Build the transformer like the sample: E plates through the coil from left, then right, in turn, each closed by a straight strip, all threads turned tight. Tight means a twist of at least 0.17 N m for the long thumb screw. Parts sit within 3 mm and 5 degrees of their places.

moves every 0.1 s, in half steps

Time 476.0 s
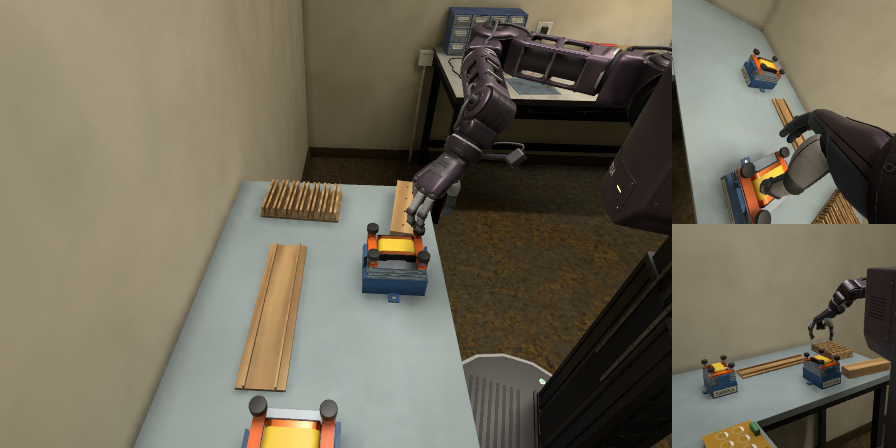C541 R546609384500600500415500448060t513503604i520575605m505576605r492533556l482532550e583558462

hold
hold
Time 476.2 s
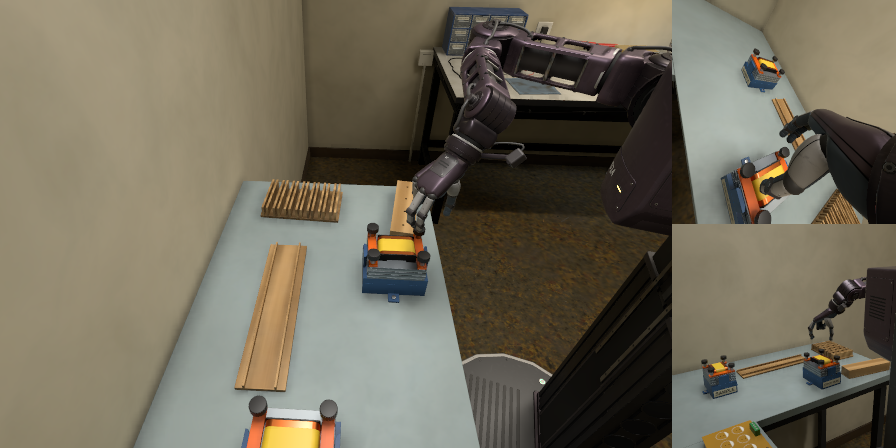C541 R546609384500600500415500448060t513503604i520575605m505576605r492533556l482532550e583558462

done
